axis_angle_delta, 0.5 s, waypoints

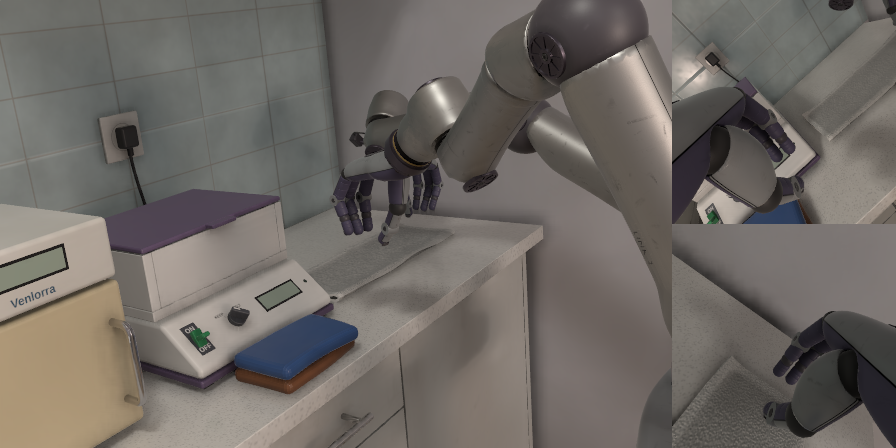R 602 -582 945, 5 -2 -100, -20 -98 0, 30, tips 16 28 137, 25 75 138, 5 75 138, -14 75 134. L 503 -99 1049, 23 -12 -97, -86 44 -26, 26, tips 17 -30 136, 24 -73 138, 5 -73 137, -14 -74 133. Camera 104 892 1368, 40 -87 -27, -91 -39 -10

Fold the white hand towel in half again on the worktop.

right position: -0.2 -0.1 -4.1; rotation: -0.21 0.81 -0.55 4.1; thumb: 0.0 0.0 0.0; index: 0.0 0.0 0.0; middle: 0.0 0.0 -0.1; ring: 0.0 0.0 0.0
left position: 0.0 0.0 0.0; rotation: 0.82 0.41 0.39 0.1; gripper: 2.7; thumb: 0.0 0.0 0.0; index: 0.1 0.0 -0.1; middle: 0.0 0.0 0.0; ring: 0.0 0.0 0.0
